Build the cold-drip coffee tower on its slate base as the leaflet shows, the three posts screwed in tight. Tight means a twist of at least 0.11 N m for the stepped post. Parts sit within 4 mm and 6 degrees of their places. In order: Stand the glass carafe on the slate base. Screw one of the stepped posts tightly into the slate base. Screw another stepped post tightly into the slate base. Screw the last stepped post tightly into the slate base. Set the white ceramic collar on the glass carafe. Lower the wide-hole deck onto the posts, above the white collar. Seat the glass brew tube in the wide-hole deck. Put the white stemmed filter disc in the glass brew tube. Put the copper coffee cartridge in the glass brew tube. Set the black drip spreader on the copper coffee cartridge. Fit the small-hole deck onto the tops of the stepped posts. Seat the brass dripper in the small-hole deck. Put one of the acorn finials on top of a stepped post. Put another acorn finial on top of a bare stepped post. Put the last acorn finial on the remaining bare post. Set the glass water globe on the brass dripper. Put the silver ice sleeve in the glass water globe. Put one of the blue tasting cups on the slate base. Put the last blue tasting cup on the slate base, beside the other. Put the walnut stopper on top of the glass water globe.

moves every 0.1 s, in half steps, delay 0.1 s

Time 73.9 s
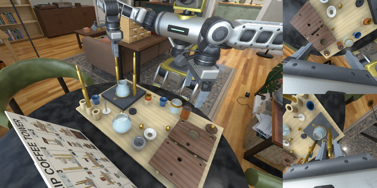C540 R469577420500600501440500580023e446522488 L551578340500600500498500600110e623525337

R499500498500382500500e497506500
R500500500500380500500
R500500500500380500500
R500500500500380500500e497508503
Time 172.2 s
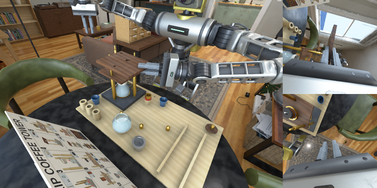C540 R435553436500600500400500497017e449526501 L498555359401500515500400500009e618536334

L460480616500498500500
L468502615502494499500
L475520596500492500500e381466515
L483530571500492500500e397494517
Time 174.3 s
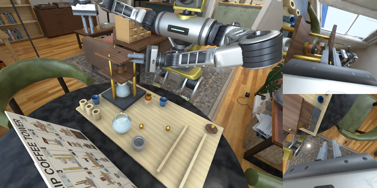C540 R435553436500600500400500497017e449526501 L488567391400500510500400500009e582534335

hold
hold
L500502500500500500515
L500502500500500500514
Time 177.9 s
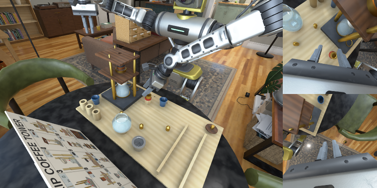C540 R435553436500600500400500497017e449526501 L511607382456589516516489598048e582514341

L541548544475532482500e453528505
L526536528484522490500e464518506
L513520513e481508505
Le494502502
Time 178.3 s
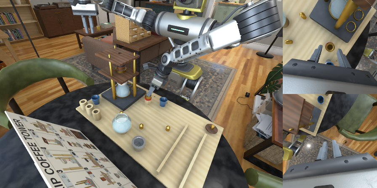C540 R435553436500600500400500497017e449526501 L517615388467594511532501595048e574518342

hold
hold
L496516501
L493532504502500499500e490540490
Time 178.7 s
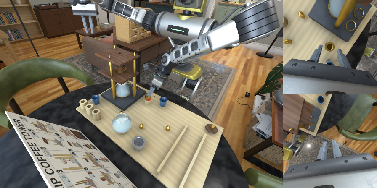C540 R435553436500600500400500497017e449526501 L517616388467594511532500595048e574519342

L493538504e493554485
L494532499e495546491
L497518500e498524494
hold
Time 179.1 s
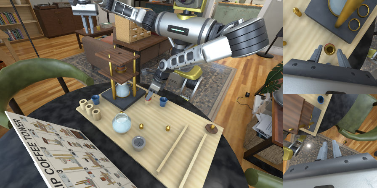C540 R435553436500600500400500497017e449526501 L516623389468594511532500595048e572528340

L500500500
hold
L500500500500500500478
hold
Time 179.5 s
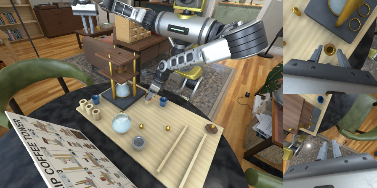C540 R435553436500600500400500497017e449526501 L516623389468594511532500595046e572528340

hold
hold
L500496500
L500480500
L500460500500500500490
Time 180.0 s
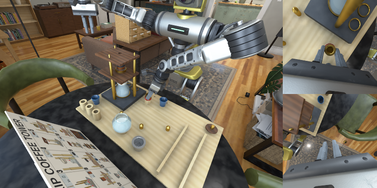C540 R435553436500600500400500497017e449526501 L516621389468594511532500595033e573527340

L500448500
L500442500e517448512
L500434500
L498422501
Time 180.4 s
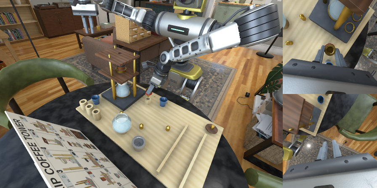C540 R435553436500600500400500497017e449526501 L516609389468594511532500595032e577516342

L500408500
L500396500
L500382500
L500372500
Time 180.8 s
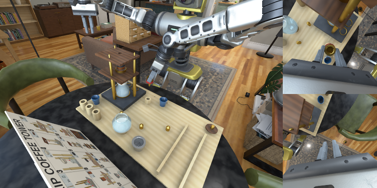C540 R435553436500600500400500497017e449526501 L516587389468594511532500595032e587506344

L499366498e546458519
L494366499500498500500
L478372505500494500500
L456382513500490500500
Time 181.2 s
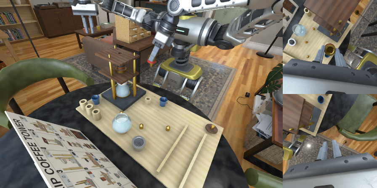C540 R435553436500600500400500497017e449526501 L515559389467594511530500595032e594498348

L424402524499486498500
L400428533500482500500
L385464543500482500500e398476568
L383496544498486501500e395492568
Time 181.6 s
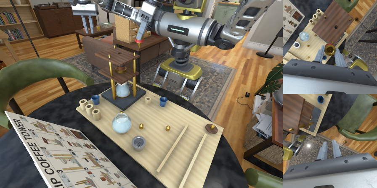C540 R435553436500600500400500497017e449526501 L495543396468594507519499598032e577491360

L398526540500490503500e408508555
L422546531500494503500
L456548518
L482540507
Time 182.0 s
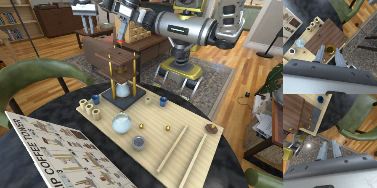C540 R435553436500600500400500497017e449526501 L478550403467594505514500599032e561494369

L494522499
hold
L500502500
hold
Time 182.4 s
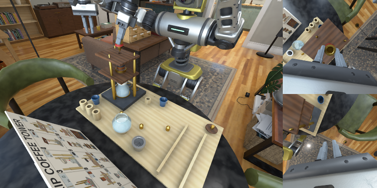C540 R435553436500600500400500497017e449526501 L478553403467594505514500599032e560495369

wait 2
L502502499
L502504499
L502510499
L502514499
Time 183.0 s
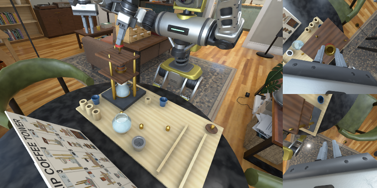C540 R435553436500600500400500497017e449526501 L478554403467594505514500599032e560495368

L502516499
L500516500
L500518500
L500520500
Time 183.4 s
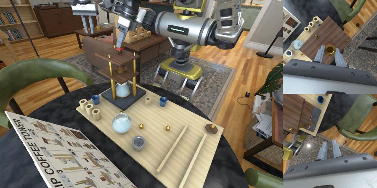C540 R435553436500600500400500497017e449526501 L478558403467594505514500599032e560496368

L500522500
L500520500
L500512500
hold
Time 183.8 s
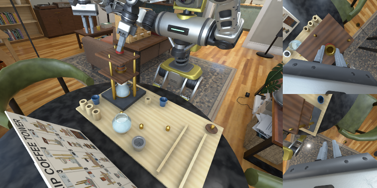C540 R435553436500600500400500497017e449526501 L478562403466594505514500599032e559497367

hold
L501502502502500499515
L501502502502500499511
L500502500500500500500
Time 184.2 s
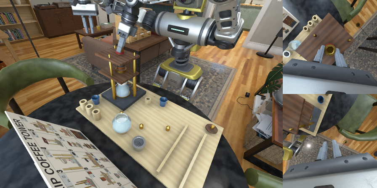C540 R435553436500600500400500497017e449526501 L478562403467594505514499599046e559497367

hold
L502488499
L504468499
L511452494
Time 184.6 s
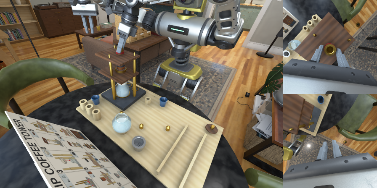C540 R435553436500600500400500497017e449526501 L478561403467594505514500599043e560496367

L518448488500502503500
L533456468501504507500
L552474437503508513500
L565500413507508518491e606512421
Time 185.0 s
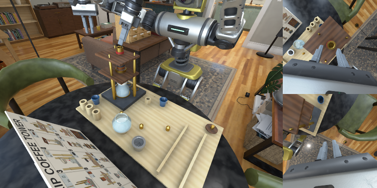C540 R435553436500600500400500497017e449526501 L484551398463593506517500599043e571494360

L571530400508504519500
L566558404506496516500
L556582410503486510500
L545600419502474506500
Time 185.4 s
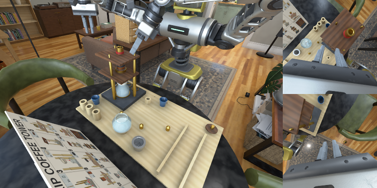C540 R435553436500600500400500497017e449526501 L498559378451587510517498599034e593502345

L535616430500466503500
L528624436499462498500
L524626438499460496500e483540480
L524626438497460497500e486576465
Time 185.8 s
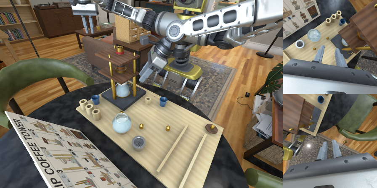C540 R435553436500600500400500497017e449526501 L505584363449586498492497600034e595509340

L525624436497464497500e495598460
L519620438497470500500e502608465
L511612444497476500500
L504594461497484500500
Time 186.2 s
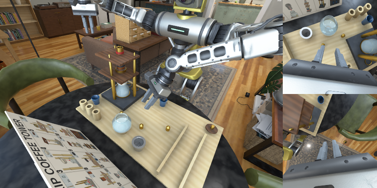C540 R435553436500600500400500497017e449526501 L510611350453587485468499595034e594530333

L497568477
L495540491
L496516498
hold
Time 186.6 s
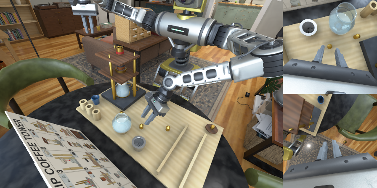C540 R435553436500600500400500497017e449526501 L510624345454587482463500593034e592538333

hold
hold
L496512498
L490524498
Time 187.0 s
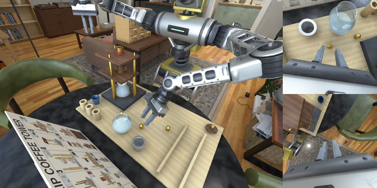C540 R435553436500600500400500497017e449526501 L509624345454587482464500593034e591538333

L490534498498498501500
L490534498e481520502
L492532496500500500500e486516501
L493524498e491514502
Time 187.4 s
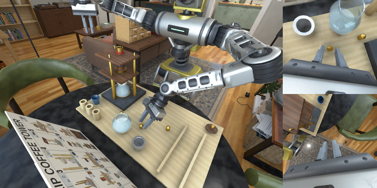C540 R435553436500600500400500497017e449526501 L507631345453587481463500593034e588543333

hold
L500502500
hold
hold
L500502500500500500478
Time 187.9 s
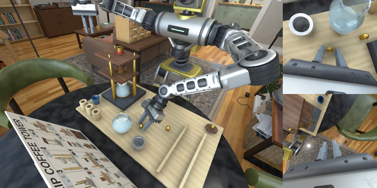C540 R435553436500600500400500497017e449526501 L507633345454587481463500593034e587544333

hold
hold
hold
L500488500
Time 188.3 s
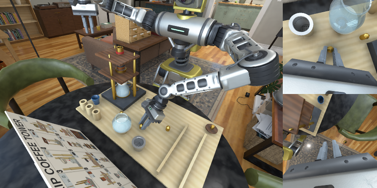C540 R435553436500600500400500497017e449526501 L507633345454587481463500593019e587544333

L500468500
L499440498500500500490
L500412500e513436503
L498400501e515426506
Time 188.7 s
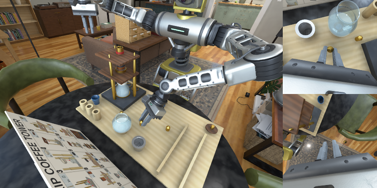C540 R435553436500600500400500497017e449526501 L507621345453587481463500593019e590536333

L497404505e516436507
L490404510e513442510
L482394522e498440517
L474386534e492432522
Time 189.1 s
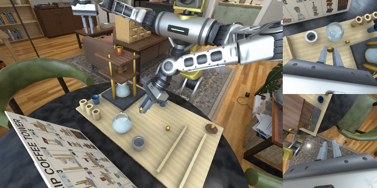C540 R435553436500600500400500497017e449526501 L505600347453587482463500593019e592523335

L469384541500498500500
L465384542
L463386546500498500500
L458390553500498500500
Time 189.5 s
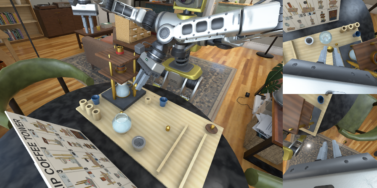C540 R435553436500600500400500497017e449526501 L497575356454587481462500593019e588510341

L450398559500496500500e453446547
L441410567500494500500
L434426575500494500500
L428450583
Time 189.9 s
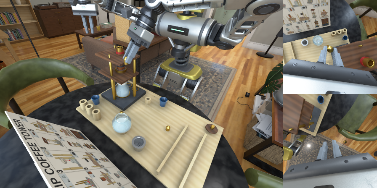C540 R435553436500600500400500497017e449526501 L485555371455587479459500591019e575500352

L422474588
L427498581498504501500
L440516565500508503500
L459526541500508503500
